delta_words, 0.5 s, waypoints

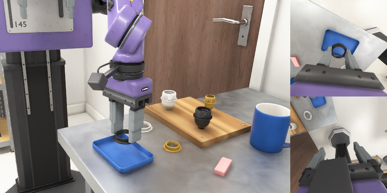R -226 61 690, 0 100 0, -87 0 -48, 94. L -28 282 533, 0 100 0, -73 0 68, 44. Camera 338, 2 35 94, 100 -4 0

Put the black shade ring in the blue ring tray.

R right 0 L left 6 down 24 near 3 close 14
